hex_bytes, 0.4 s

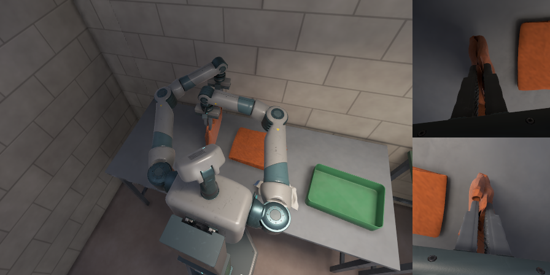R -86 1001 782, -5 100 2, -95 -5 30, 9. L -18 999 999, -6 100 2, 96 6 -29, 9. Base. Camera 1342, -8 81 58, 100 10 0

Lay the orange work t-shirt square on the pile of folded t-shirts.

8057FC7FD800800800FBD7FB8047FC800800800F359594197BB
